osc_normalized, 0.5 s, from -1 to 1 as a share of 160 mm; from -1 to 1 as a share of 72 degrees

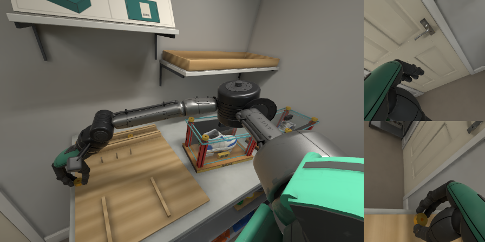R 527 -46 83, 0 0 -100, 65 76 0, 17, tips 15 28 125, 23 60 126, 6 61 126, -10 42 57, -22 41 52. L 443 427 421, 0 0 -100, -100 0 0, 96, tips 15 12 123, 21 -106 124, 4 -106 125, -13 -107 122, -28 -104 102. Base. Head -42 26. Camera 127 -61 494, 61 -60 -52, -66 -75 9

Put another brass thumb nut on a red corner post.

[0.000, 0.002, 0.002, 0.000, 0.000, 0.000, 0.94, 0.000, 0.000, 0.000, 0.000, 0.000, 0.000, 0.000, 0.000, 0.000, 0.000, 0.000, 0.000, 0.000, 0.000, 0.000, 0.000, 0.003, -0.001, 0.000, 0.000, 0.000, -1.00, 0.000, 0.000, 0.000, 0.000, 0.000, 0.000, 0.000, 0.000, 0.000, 0.000, 0.000, 0.000, 0.000, 0.000, 0.000, -0.001, -0.164, -0.036, 0.000, 0.000]
